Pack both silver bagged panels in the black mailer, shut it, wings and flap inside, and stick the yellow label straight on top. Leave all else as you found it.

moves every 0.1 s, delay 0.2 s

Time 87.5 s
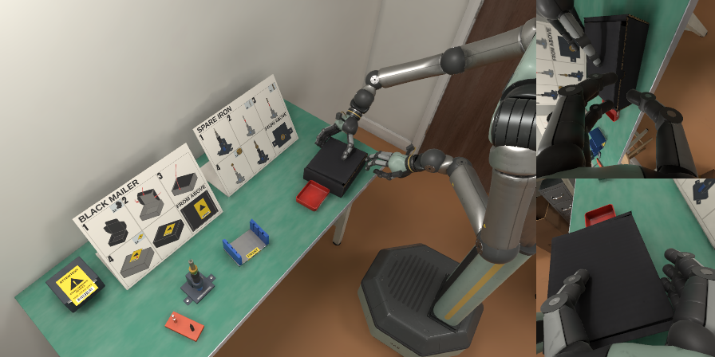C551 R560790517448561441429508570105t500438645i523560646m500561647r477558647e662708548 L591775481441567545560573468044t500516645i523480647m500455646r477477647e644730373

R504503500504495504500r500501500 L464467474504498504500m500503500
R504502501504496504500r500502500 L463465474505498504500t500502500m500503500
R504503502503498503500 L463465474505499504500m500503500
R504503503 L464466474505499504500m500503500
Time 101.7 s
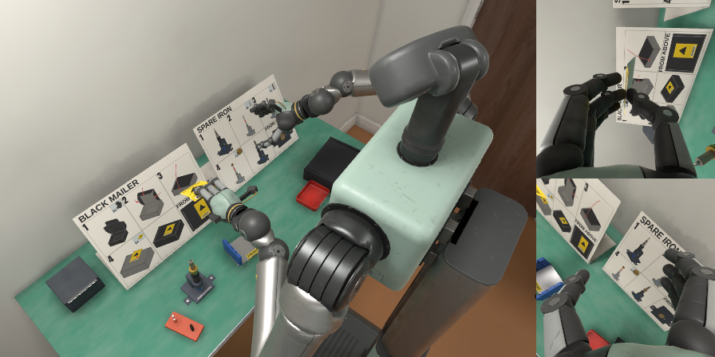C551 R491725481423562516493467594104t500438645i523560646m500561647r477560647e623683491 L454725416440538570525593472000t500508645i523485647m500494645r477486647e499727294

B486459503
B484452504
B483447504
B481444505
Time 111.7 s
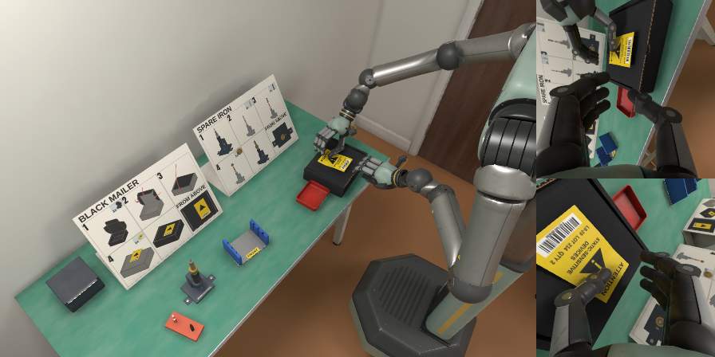C551 R553785510453570447423438487039t500471644i523527646m500528646r477528646e654701545 L579768466453559566555578470025t500511645i523471647m500469646r477471647e610721339

L498498494
hold
Rt500485503
hold
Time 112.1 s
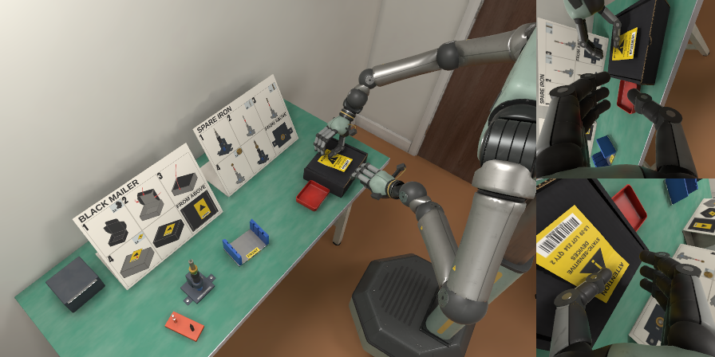C551 R553785510453570447422438487039t500471644i523527646m500528646r477528646e654701545 L577766461459557571557577471025t500511645i523471647m500469646r477471647e604716333

hold
R504502497
R505499495500499499500
R510497491 L501499500
R515497489500500500500t500489501
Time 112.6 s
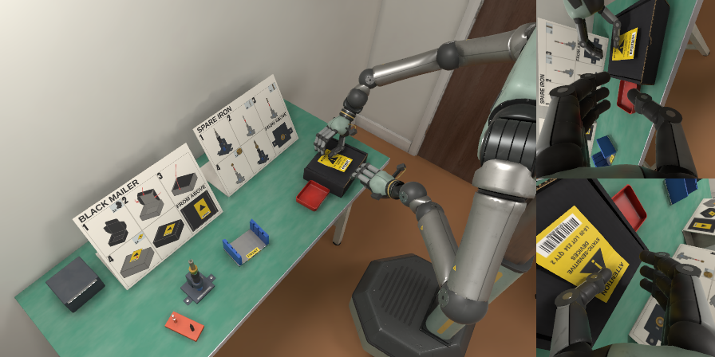C551 R553784509454571447422439486041t500469646i523527646m500528646r477528646e654701545 L577766461459557571557577471025t500511645i523471647m500469646r477471647e604716333

R516502489t500492500
R514507491t500495500
R510509495t500497500
R506509497t500496500
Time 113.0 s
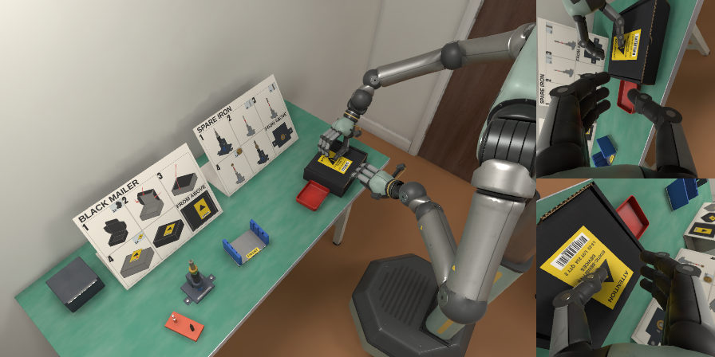C551 R558784505454571447422438486044t500466646i523527646m500528646r477528646e660702547 L577766461458557571557577471025t500511645i523471647m500469646r477471647e605716333

R504508497t500495501
R504506496
R507505494
R511504491
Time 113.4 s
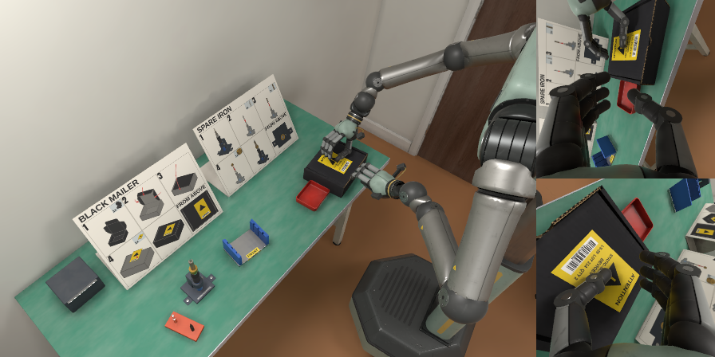C551 R559785505454571447422439486038t500472644i523527646m500528646r477528646e661703546 L577766461458557571557577471025t500511645i523471647m500469646r477471647e605716333

R516504489
R519504489t500490502
R517503490t500489502
R513503492
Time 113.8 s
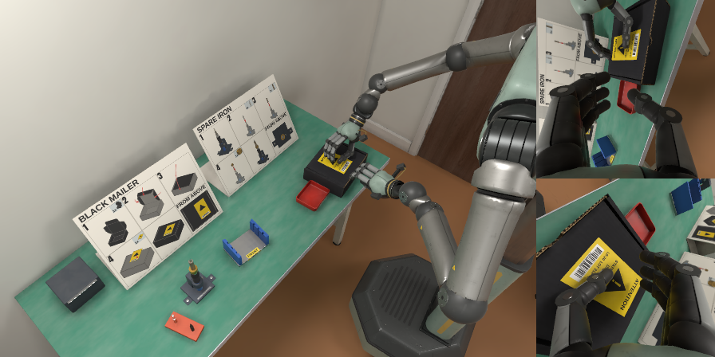C551 R564785501454571447422439486037t500473644i523527646m500528646r477528646e666704547 L577766461459557571557577471025t500511645i523471647m500469646r477471647e605716333

R508503496t500488502
hold
Rt500488502
Rt500487502
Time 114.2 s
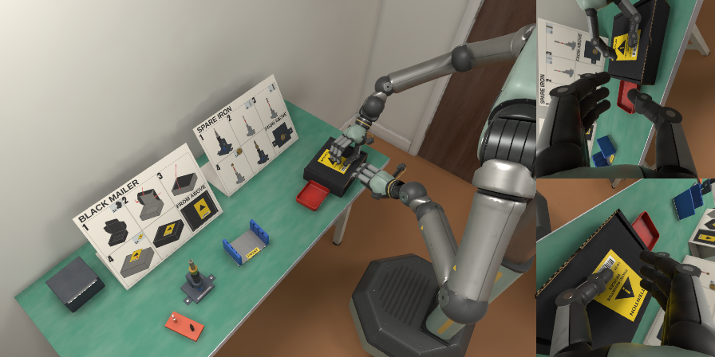C551 R567785499454571447422439486037t500473644i523527646m500528646r477528646e668705547 L577766461459557571557577471025t500511645i523471647m500469646r477471647e605716333

R504503499
R506503503
R507503508
R502503515t500487502
R495503520
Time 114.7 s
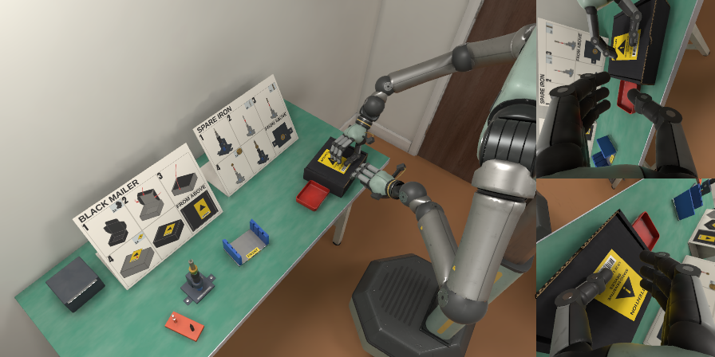C551 R568785500454570446422438486038t500472644i523527646m500528646r477528646e669704548 L577766461458557571557577471025t500511645i523471647m500469646r477471647e605716333

R485503521
R478504521t500488502
R475504519
R475504517t500489502
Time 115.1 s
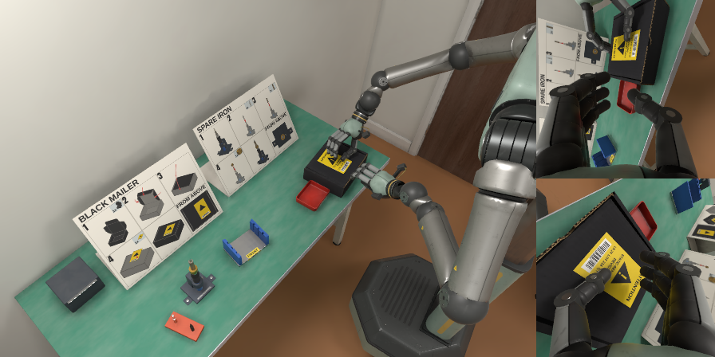C551 R561785509454570446422439486040t500470644i523527646m500528646r477528646e662702547 L577766461458557571557577471025t500511645i523471647m500469646r477471647e604716333

R476504512
R479505504t500490502
R483505493
R488505485t500491502
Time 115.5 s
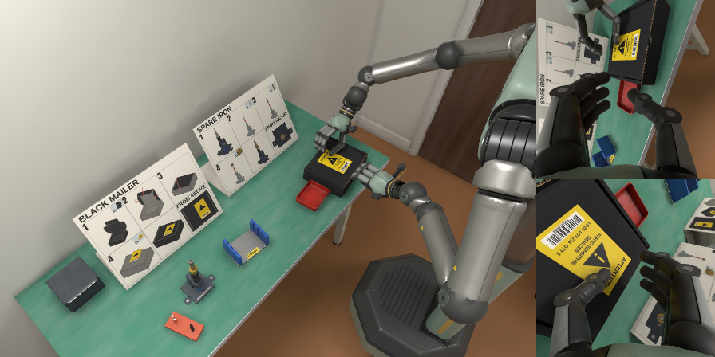C551 R550784512454571446422439486040t500470645i523528646m500528646r477528646e651700544 L577766461458557571557577471025t500511645i523471647m500469646r477471647e604716333

R497506480
R506506477e508507499
R518506477
R526505478
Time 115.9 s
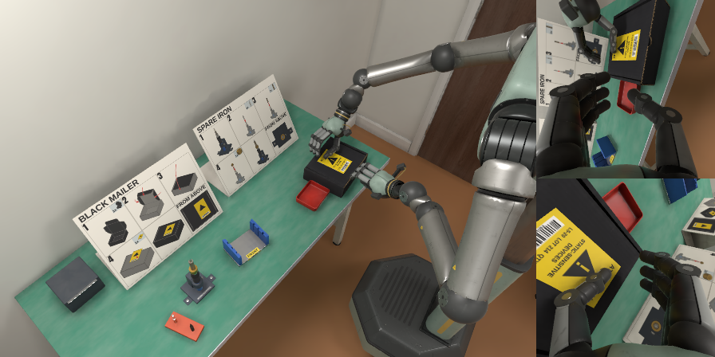C551 R549785505454571447422439486039t500471644i523528646m500528646r477528646e650701542 L577766461459557571557577471025t500511645i523471647m500469646r477471647e604716333

R530505480
R529505483
R525505485
R518504489
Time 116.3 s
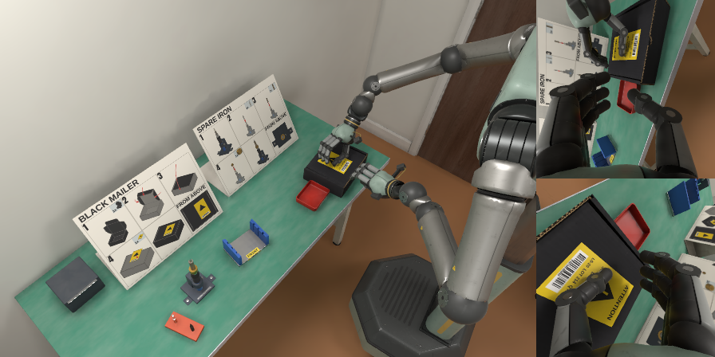C551 R559785498454571447422439486038t500472645i523528646m500528646r477528646e661705545 L577766461458557571557577471025t500511645i523471647m500469646r477471647e605716333

R511504494
R506504497
hold
hold
